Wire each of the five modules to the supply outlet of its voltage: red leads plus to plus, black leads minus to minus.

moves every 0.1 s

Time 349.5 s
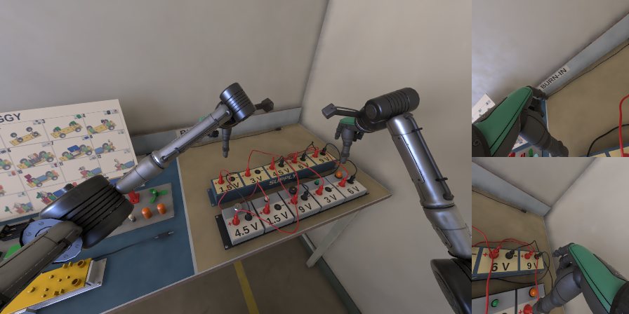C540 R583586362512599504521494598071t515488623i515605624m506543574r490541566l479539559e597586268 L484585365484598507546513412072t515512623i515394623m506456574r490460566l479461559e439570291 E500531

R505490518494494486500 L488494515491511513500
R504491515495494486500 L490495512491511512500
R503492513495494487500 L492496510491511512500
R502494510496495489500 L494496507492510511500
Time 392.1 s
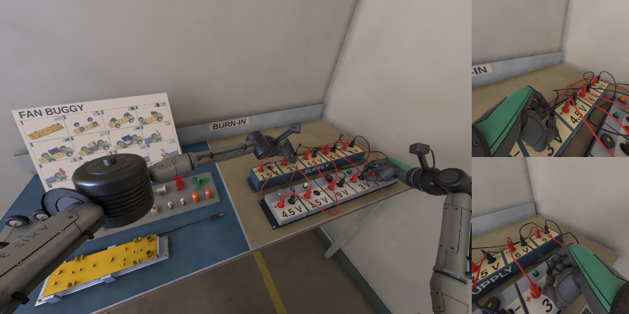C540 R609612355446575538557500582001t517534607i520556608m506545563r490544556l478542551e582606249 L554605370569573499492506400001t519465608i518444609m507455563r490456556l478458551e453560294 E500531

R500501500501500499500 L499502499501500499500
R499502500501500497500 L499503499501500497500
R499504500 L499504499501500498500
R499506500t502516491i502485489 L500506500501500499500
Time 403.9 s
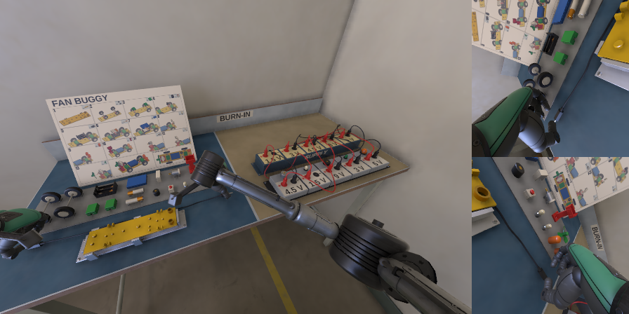C540 R490617339542590508453514587012t517528607i518566608m506543574r490540566l478539559e559587283 L367617296461590482514487402012t517472606i517434608m506456574r490460567l479461559e377543201 E500531

hold
R500500500
R500501500 L500500500501500500500
R501505500 L500503500505500500500
R503510499501500500500 L501507500508499501500
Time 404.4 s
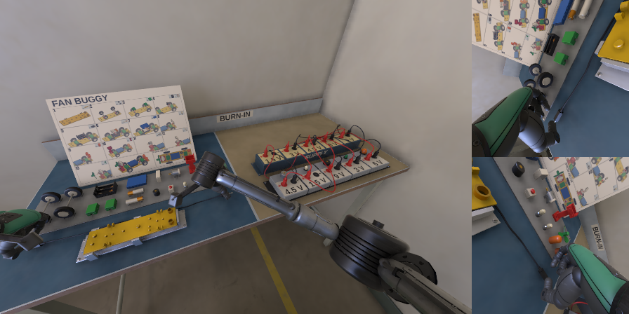C540 R490618339542591508453513587012t517528607i518566608m506543574r490540566l478539559e560587282 L367617297461591484514489402012t517472606i517434608m506456574r490460567l479461559e377543201 E500531

R503513499 L501510499509499501500
R501513499 L501510498508500501500
R499509499 L501507495
R498505499 L502504492
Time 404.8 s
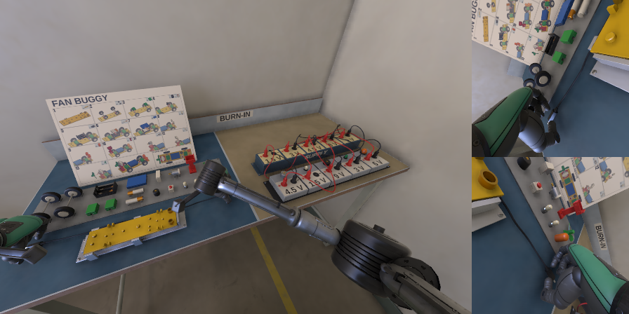C540 R490623339542590509453513587012t517528607i518566608m506543574r490540566l478539559e560589281 L367621296460591494515500401012t517472606i517434608m506456574r490460567l479461559e378543198 E500531

R498502500 L502502491498500500500
L501501493496500500500
L500501499492500499500
L500501504490500498500
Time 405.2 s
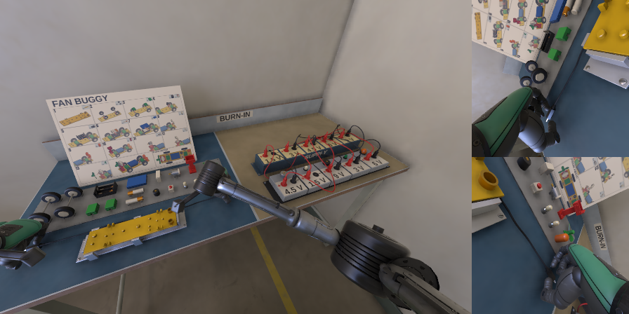C540 R490623340541591510453512588011t517528607i518566607m506543574r490540566l478539559e560589281 L368622294461591487515492401012t517472606i517434608m506456574r490460567l479461559e378542198 E500531

L502502506492500499500
L502503503
hold
hold
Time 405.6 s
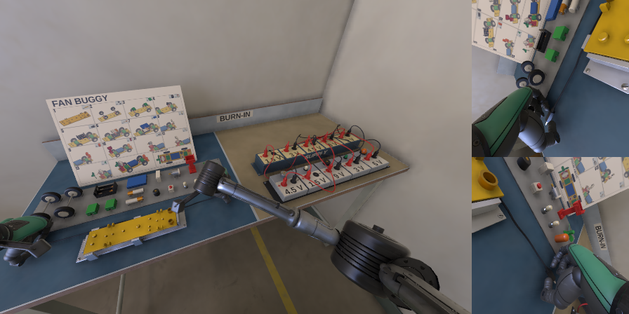C540 R490623339541591510453512588011t517528607i518566607m506543574r490540566l478539559e560589281 L368623295461590482515487402012t517472606i517434608m506456574r490460567l479461559e376542202 E500531

Ri499501501
hold
Rt500503499i500498501 Lt500498500i500503500
Rt500505500i500496501 Lt501496500i501505500
R500501499i500495501
Rt500503500i501495500 Lt501497500i501505500
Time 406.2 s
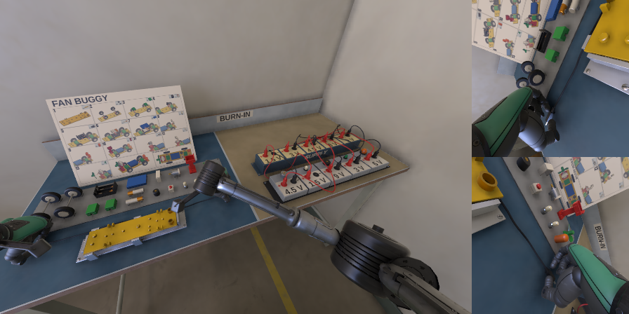C540 R490623340541591510453512588007t517532607i517564608m506543574r490540566l478539559e560589281 L368623295461590482515487402008t517469607i518436608m506456574r490460567l479461559e376542202 E500531

Ri501494499 Lt500498500i500505500
Rt500502499i501494499 Lt500498500i501505500
Rt500502500i500495500 L500500499t500498500i501505500
Rt500499499i500499499 Lt500497500i501505500
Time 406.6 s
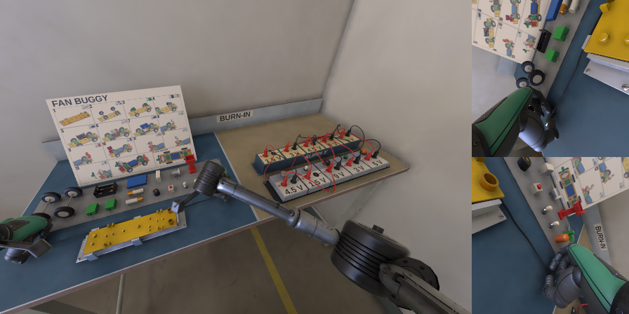C540 R490623339541591510453512587002t517534607i518559608m506543574r490540566l478539559e560589281 L368622295461590482515487402003t518467607i519441608m506456574r490460567l479461559e376542202 E500531

Rt501502498i501497498m500500499r500500499l501501499 Lt500500499i500502499r500500499
Rm500500497r500500497l501501498 Lt500498497i500502497m500500498r500500498l500500498
Ri501496499l501500497 Li500502498m500500497r500500497
Rt500503499m500500497r500500497l500500498 L500500500t501495498i501504499m500500497r500500497l500500497
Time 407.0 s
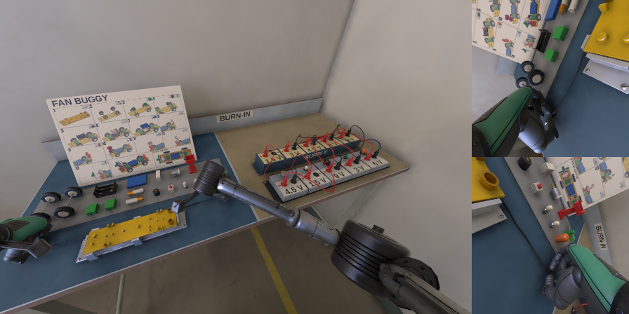C540 R490623339541591509453512587002t517534606i519558607m506544572r490540564l479539558e560589281 L368623294461590482515487402002t517466606i519442607m506456573r490460565l479461558e376542202 E500531

Ri500496499m500500497l500501498 Lt501497499m500500497r500500497
Rt500504498i500495498m500500497r500501498 Li500504499m500500497r500500497l500500498
R500500500500500499500t501505498i501494498m500500497r500501498l500501498 L500500500500501501500t500496499i500504498m500500497r500500497l500499498
R500500500503499494500 L501501500499501507500t501495498i501505497m500500497r500500497l501499498e499504503
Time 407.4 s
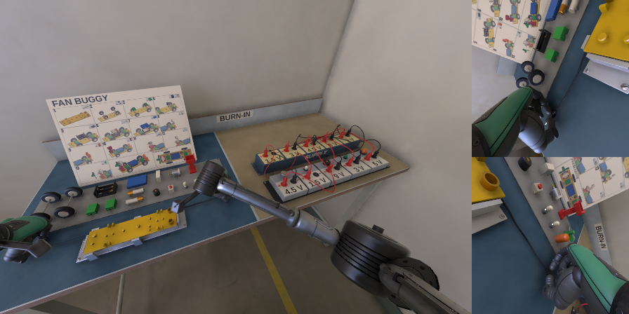C540 R490623339542590509453513587002t517534606i518558607m506544568r490541561l479540555e560589281 L368622295461590482515487402001t518466606i518442608m506456568r490460561l479460555e376542202 E500531

R499501500507498488500t501507497i501493497m500501497r500500497l500500498 L501501500499502514500t501496498i501504498m500500497r500500497l501499498
R499502499510498485500t501506497i501495497l500501498 L501502500500502518500m500500497r500499498l500499498
R499502499511498485500i501494497m500501497r500501497l500501498 L501502500501502519500m500499498
R499502499512498485500t501507496l500501498 L502502500501502519500t501495498i501505498m500499498r499499499l500499499
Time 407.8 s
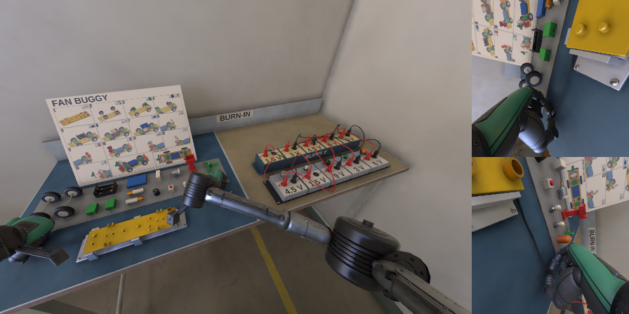C540 R490622339556580521453510588002t517534606i519557607m506545564r490541558l478541552e556587283 L368622295442580483515490402002t518466606i519443608m506456565r491460558l479459552e375543206 E500531

R498502499513498485500t501508496i501493497e490494503 L502503500502502519500t501494497i501506497r499499499l500499499
R498503499515499486500m500500499r499501499 L502503500504501520500t501493497
R498503499515499488500 L501503501505501519500t501492497i501507497r500499499l500500499
R499502500509499492500 L501502501503501512500r500499499
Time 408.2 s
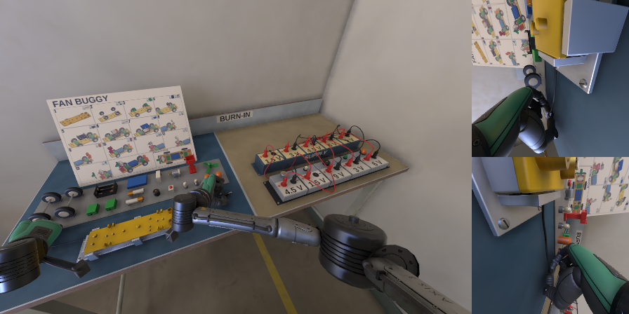C540 R490622340569562537453501588002t517534606i518557608m507545563r490542556l478542551e552586284 L368622295423562487515498401002t517466606i519443607m506455563r490459557l478458552e374544215 E500531

hold
L500502501500500501500t502492496r500499499
hold
hold
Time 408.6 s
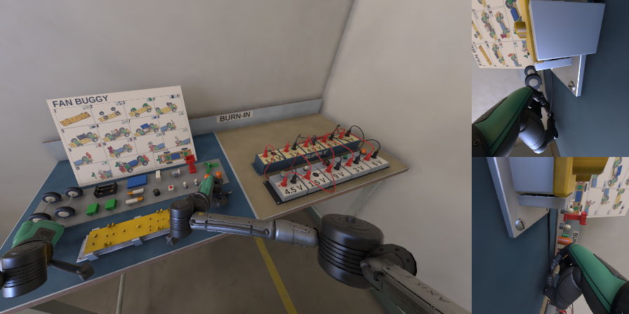C540 R490622340571559539452500588002t517534606i518557608m507545563r490543556l478542551e551586284 L368622295420559488515500401002t517466606i519443608m506455563r490458556l478458551e373544217 E500531

hold
hold
R500500500t502513493i503488492m500500501 L500500501t503486493i502511493r500500501l500500501
R499498500t502516492i503485491r500500501l501499501 L500498501t503483491i502514491m500500501
R499494500t503517491i504484490m500500502 L502495501t503482490i501516490l501501501
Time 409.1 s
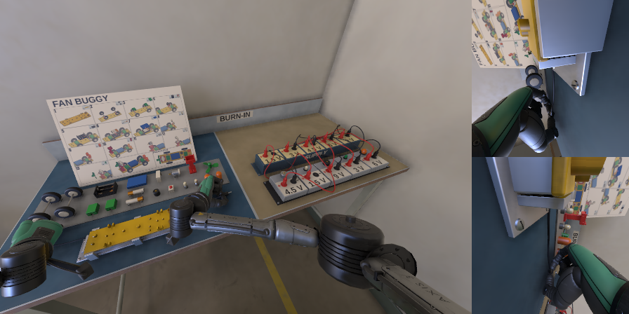C540 R490622340571559539452500588001t517534606i518557608m506545563r490542557l478542551e551586283 L368621295420559488515500401001t518465606i522443608m506455564r490458557l478458552e374544216 E500531

R498490500m500500501 L503492501
R498486499t502512494i503488493m500500499r500501499l500501499 L503487501t503482489i502517488
R497485498t501511495i502490494 L503485501t503485492i502514491m500500499r500499499l500499499
R497488499501500500500 L502488501t502489494i501511494
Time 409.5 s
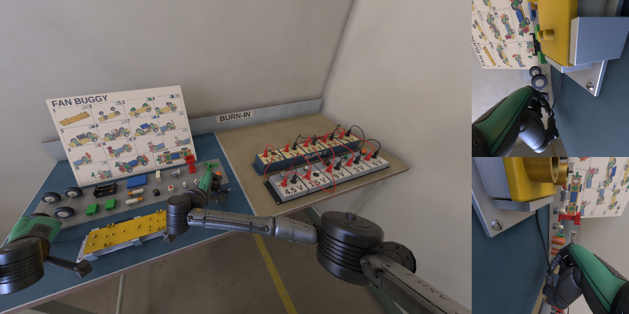C540 R489617339571559539452500588001t517534606i518557608m507545563r490543557l478542551e551585284 L369617295420559488515500401001t519465607i518443608m506455564r490457557l479459552e374544214 E500531

Rt501511494r500500499 Li502510494
hold
hold
hold
hold
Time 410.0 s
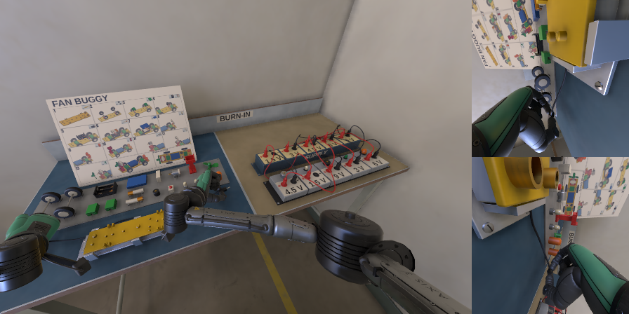C540 R489616339571559539452499588001t517534606i518557608m507545563r490543556l478542551e551584284 L369616295420559488515500401001t519465607i518443608m506455563r490457556l478458551e374543213 E500531

R499496499t501512494i502488493 L502496500t501487493i502511493
R498491499t502513493 L504491501i503512493
R498486498500501501500i502487492 L507486502500500499500t501486492
R500482499500501502500t502513493 L510482503500500498500e500502493
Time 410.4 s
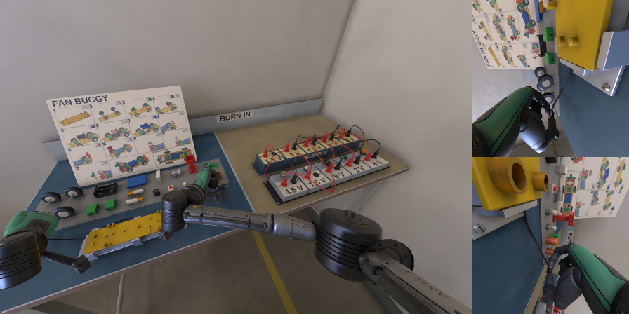C540 R488613339571559539453499588001t517535606i521557608m507545563r490543556l478542551e550583285 L371613296420559488515500401001t519465607i518443608m506455563r490457556l478458551e374543212 E500531

R502476499500503505500 L514476506500500494500
R506470501501505509500e507492506 L518470509501501491500
R510464502501506511500 L523464512500501489500
R515459504501506512500 L528460515500501488500
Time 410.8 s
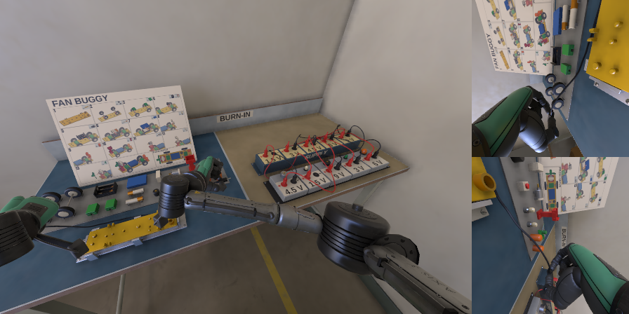C540 R490602339566566535458494590001t518534607i518557608m507545563r490543556l478542551e553581287 L378602299427568489514499401001t519465607i519443608m506455563r490457556l478458551e375544210 E500531

R519458506501506512500 L531457518500501487500t501485491i503514491
R522457507501506512500 L533457520500501488500t501486492i503513492m500500499
R524459507501506512500t502517490i504485490 L535459521500501488500
R525460507501506511500t501514492i503487492 L536461521500501489500
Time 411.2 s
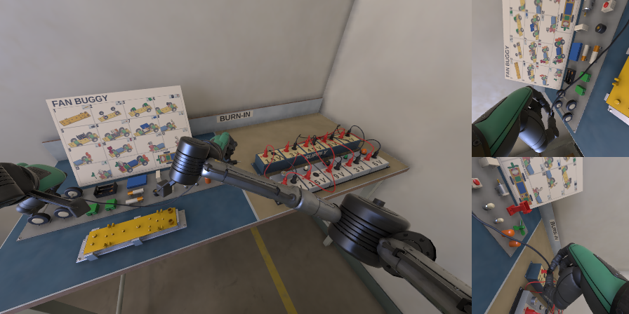C540 R498585341556577531467486593001t518534607i518557608m507545563r490543556l478542551e559578289 L392585307440579491511497401001t519465607i518443608m506455563r490457556l478458551e373543218 E500531

R526462508501505510500t502517491i504485490e517490504 L536462522501501489500
R528463509501505510500t502516491e517489504 L537463523500500489500
R529466509500505510500t501514493i503487492 L539465524500500489500
R530469509500505510500 L540468525500501490500
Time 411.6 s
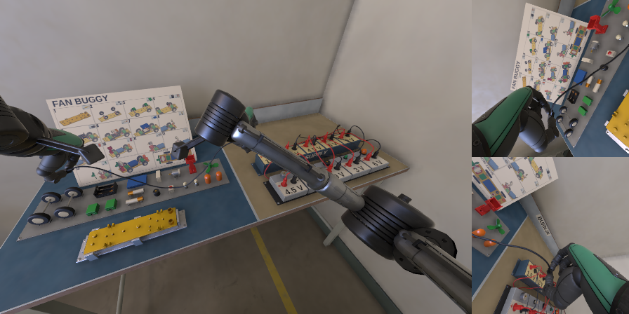C540 R507572344547583528475482595001t518534607i518557608m507545563r490543556l478542551e566574290 L405572315451587491510496401001t519465607i518443608m506455562r490457556l478458551e374539235 E500531

R530470510501505510500 L541471526501501490500
R531472510501505510500e508496500 L542473526501501490500e515480541
R531475510501505510500e515495499 L543475526500501490500e518479539
R532478509501505510500t502515491i503486490 L544477527500501490500
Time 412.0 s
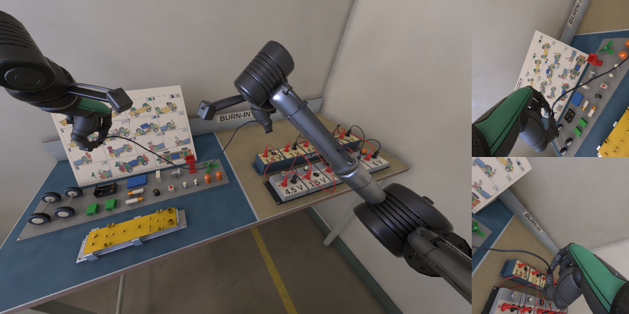C540 R519561348536590526484479596001t517534607i518557608m507545563r490543556l478542551e571573290 L422561326464593493508495400001t519465607i518443608m506455562r490457556l478458551e380531252 E500531

R532480509501506510500i503486491 L545481528501501489500
R532483509501506510500t502514492i503487491 L546484528501501489500
R532486510501505510500 L546487528501501490500t501485491i503514491
R532489510501505510500 L547489529501501490500i503513492e528490531
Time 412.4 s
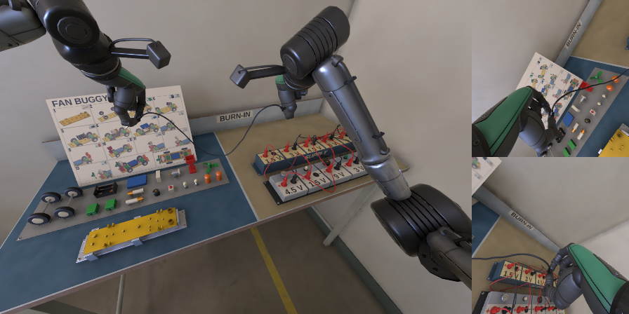C540 R533552353523594524496476597001t517534607i518557608m507545563r490543556l478542551e578572289 L444553339479598494505495400001t519465607i518443608m506455562r490457556l478458551e390526267 E500531

R531492509501505510500 L548491528501501490500t500484490i503515490e529489528
R531494508501505510500 L548493528501501489500t501481488i504517488
R531495508501505510500 L548495528501501489500t502479486i505520486
R530499508501505510500 L547499528501501489500t503476484i505522484
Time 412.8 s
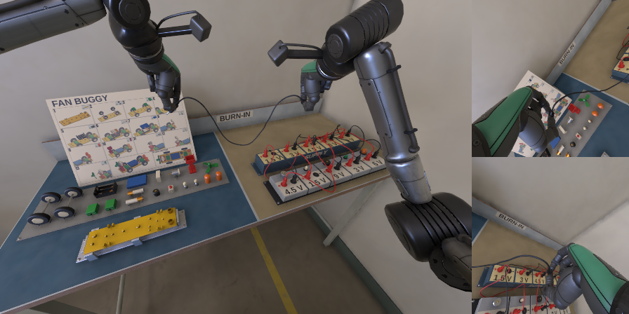C540 R545550357511597524507476597001t517534607i518557608m507545563r490543556l478542551e583573286 L464550351494600494503494400001t518465607i518443608m506455562r490457556l478458551e402523279 E500531

R529501508501505510500 L548501528501501489500t503474481i506524481
R528504507501506511500 L548503527501501489500t503473480i506524480
R527506506501506511500 L549505526502501488500e532505518
R526509505501506511500 L548508525502501488500e531504515
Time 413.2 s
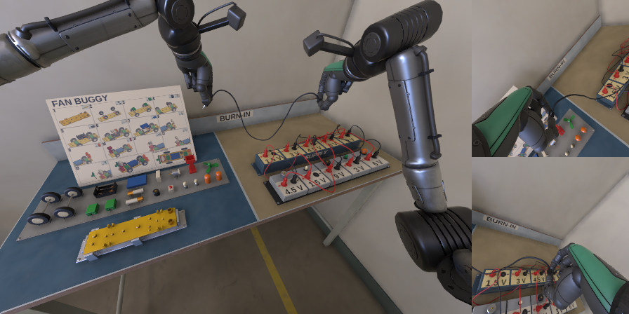C540 R556552360498597524518477596001t517534607i518557608m507545563r490543556l478542551e586577282 L484551362509599494501494400001t518465607i518443608m506455562r490457556l478458551e416525288 E500531

R525512504501506512500 L548511524502501487500
R523516503501506512500 L548514524501501487500
R520519502501506513500 L548517523501501486500
R518522500501507514500 L547521520501501486500
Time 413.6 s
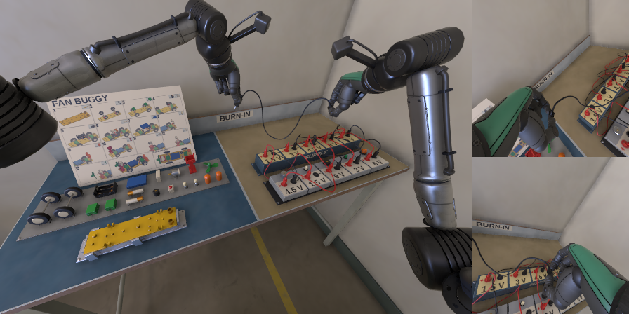C540 R565558362483595526530480593001t517534607i518557608m507545563r490543556l478542551e588583277 L505556372527596494498495400001t518465607i519443608m506455562r490457556l478458551e430529294 E500531

R516528498501507514500 L546525517502501485500
R513533497501507515500 L544529515502501484500e524523506
R509538496502508516500 L541535513502501483500e519526504
R507543495502508516500 L537540511501501483500
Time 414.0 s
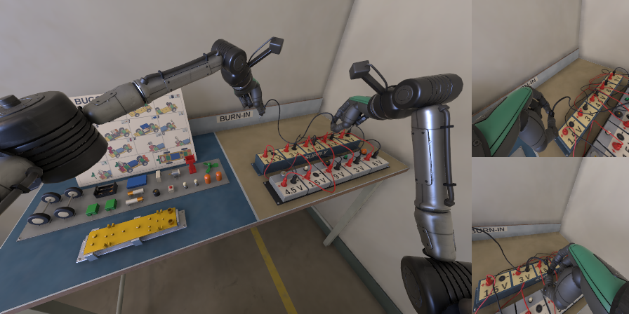C540 R570571361465589530543487589001t517534607i518557608m507545563r490543556l478542551e587594267 L524567379547588495495497400001t518465607i519443608m506455562r490457556l478458551e440538297 E500531

R504549494501508516500 L531547508501501483500
R502551495501508516500 L526549506501502483500
R501550495501507514500 L518548503502501485500
R500545496501505511500 L512544502502501488500
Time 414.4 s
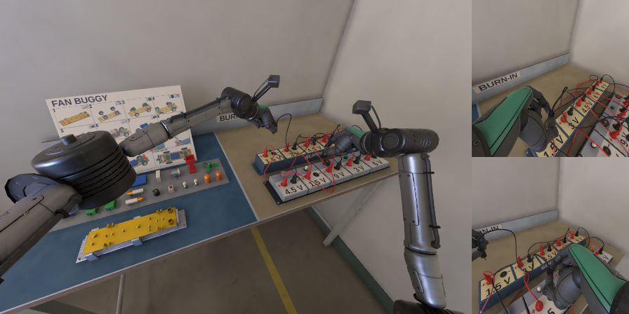C540 R571590359450579535554497584001t518534607i518557608m507545563r490543556l478542551e581605253 L536585381565576494493498400001t518465607i519443608m506455562r490457556l478458551e446553296 E500531

R499537497500503507500 L506537501501500493500
R499531499 L504531500500500497500t503475481i506524481
R500523499 L501524500t502478485i505520485m500499499r499499498l500500499e505508498
R500517499 L501518500t501482489i504517489m500499498l500499498
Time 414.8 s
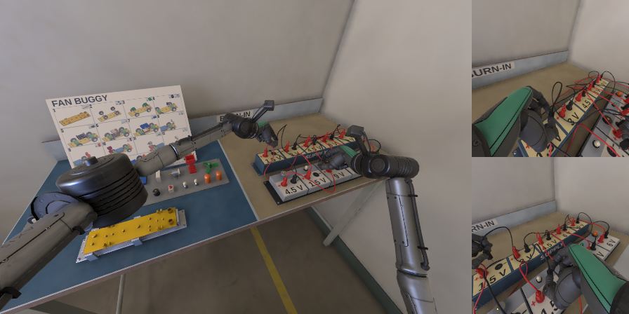C540 R571604359446576537556500583001t518534607i518557608m507545563r490543556l478542551e577609246 L538598382570571494492500400001t519465607i518443608m506455562r490457556l478458551e448560294 E500531

R500510499 L500510500t500487492i503513492
R500506500 L500506500m501500500l501500500
R500502500 L499502500t501485492i503514492r500500501l500501501
hold
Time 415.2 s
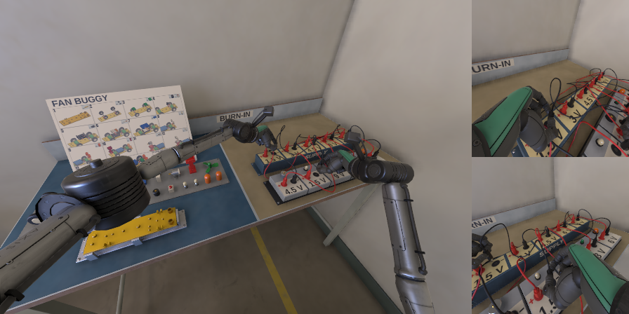C540 R571607359446576537556500583001t518534607i518557608m507545563r490543556l478542551e577609244 L538601382570571495493500400001t518465607i518443608m507454561r489456555l478457550e449561294 E500531

hold
Lm500500501
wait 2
R500503500503500500500 L500503500504500499500
R500505499506500501500 L499506500506500498500
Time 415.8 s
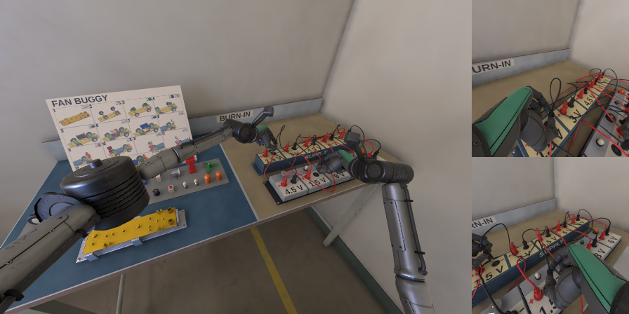C540 R571607359446575538556499583001t518534607i518557608m507545563r490543556l478542551e577610244 L538602382570571496493501400001t518465607i518443609m507454562r490456556l477458550e449562294 E500531

R500506499 L499508500505500498500
R500504499 L500505500
R501504500 L501504500
R501505500 L501503500
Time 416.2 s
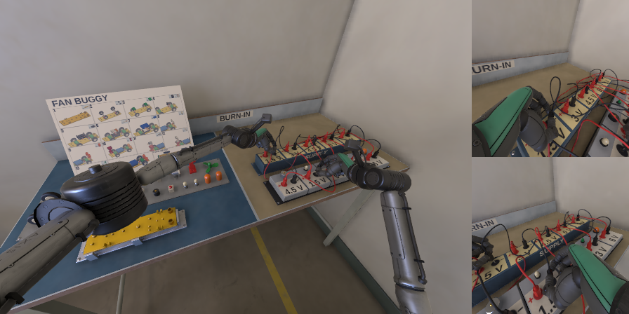C540 R571609359445573541556496582001t518534607i518557608m507545563r490543556l478542551e576611241 L538604382571570499493506400001t518465607i518443609m507454562r490456556l477458550e448564293 E500531

R500504500 L501503499
R499503499 L500503499
hold
R500501500
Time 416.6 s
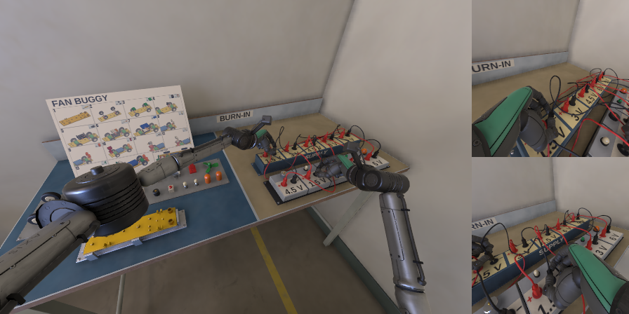C540 R571611359445573541556496582001t517534607i518557608m507545563r490543556l478542551e576611240 L538605382571570499493506400001t518465607i518443609m507454562r490456556l477458550e448565293 E500531

L500501500t502483489i504517489r500501500
Lt502480487i504519487
Lt503478485i505521485
Lt503475483i506523483
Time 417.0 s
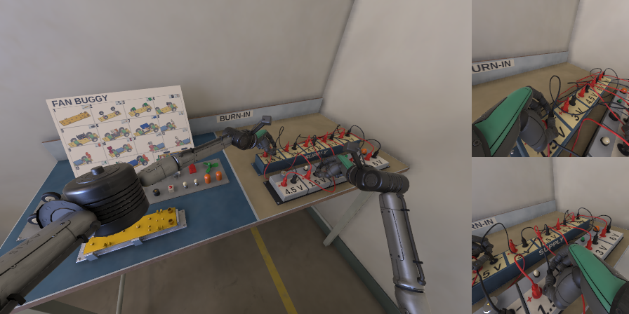C540 R571611359445573541556496582001t518534607i518557608m507545563r490543556l478542551e576611241 L538605382571570499493506400001t518465607i519443609m507454562r490457556l477458550e448565293 E500531

Lt503472479i506526479
R500501500 L500501500499500500500t504472479
R500502500501500501500 L500502500498500500500
R500503500 L500503500
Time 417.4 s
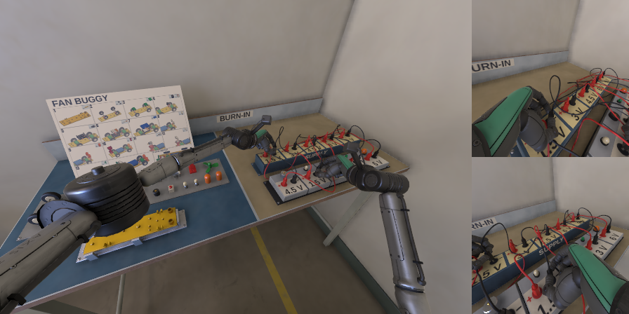C540 R571611359445573541556496582001t518534607i518557608m507545563r490543556l478542551e576611240 L538606382571570498493505400001t518465607i519443609m507454562r490457556l477458550e449565293 E500531

R500505500501500500500t501517491i503484489 L500505500
R500507499t501519489i504482487 L500507500501500500500
R499508500t502522487i504480485 L501509499
R499508500500500499500t503524485i505478483 L501510499
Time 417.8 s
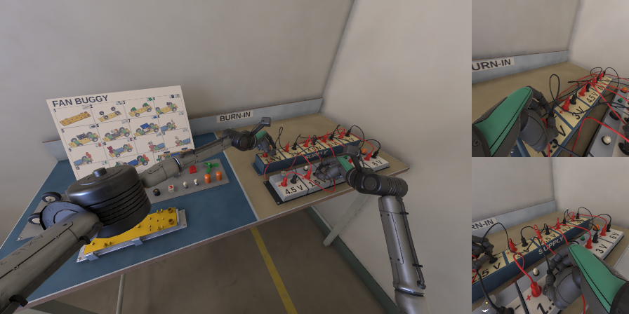C540 R571612359445572542557495582001t518534607i519557608m507545563r490543556l478542551e575611239 L538607383572570499493506400001t519465607i519443609m507454562r490457556l477458550e449565293 E500531

R499510500500500499500t503526482i505476480 L501510499
R500511500t504527481i506475479 L501512500500500501500
R500512500 L501512500
R499511500500500500500t503527481 L500511500500500500500
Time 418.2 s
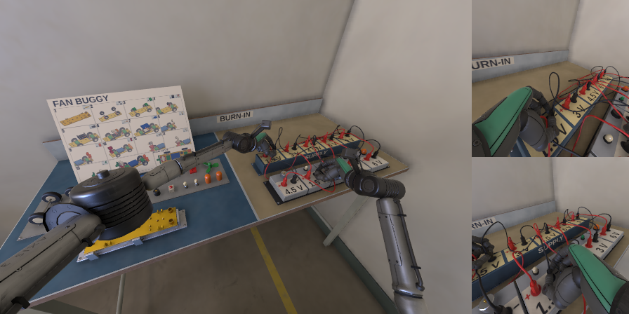C540 R571614359446572543557494582001t518535607i519557608m507545563r490543556l478542551e575612239 L538609383571570499493506400001t521464607i519442609m507454562r490457556l477458550e450567293 E500531

R499510500 L500508499
L500507500
hold
L501506500500500500500
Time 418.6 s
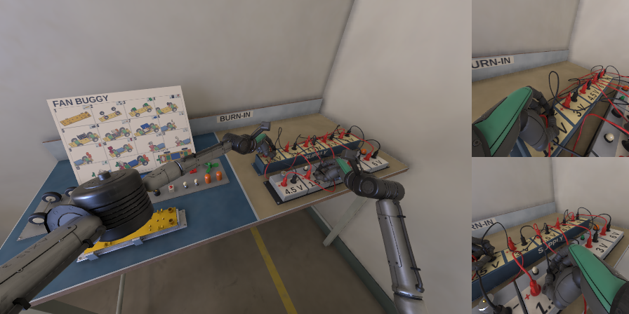C540 R571614359446572544557492582001t519535606i519557608m507545563r490543556l478542551e575612238 L538610383572570500493507400001t521464607i518442609m507454562r490457556l477458550e450567293 E500531

hold
hold
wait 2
L501505500500500501500
L501504499
